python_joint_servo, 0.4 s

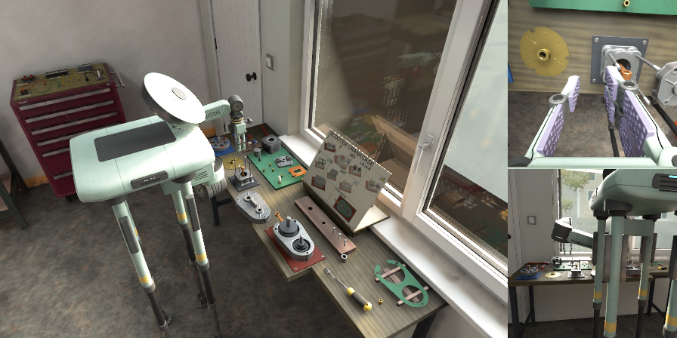R joints -108 105 74 113 69 99 -10, 504 320 183, 0 -1 -100, 4 -100 1, 32. Torso joints 590. Base. Camera -80 -1151 1209, 33 73 -60, 90 -44 -4
arm.servo_j([-1.890, 1.828, 1.287, 1.967, 1.211, 1.724, -0.182])
arm.gripper.move(0.032)
torso.move(0.590)
base.move(0.000, 0.000, 0.000)

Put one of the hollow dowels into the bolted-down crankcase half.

arm.servo_j([-1.920, 1.850, 1.383, 1.691, 1.268, 1.716, -0.362])
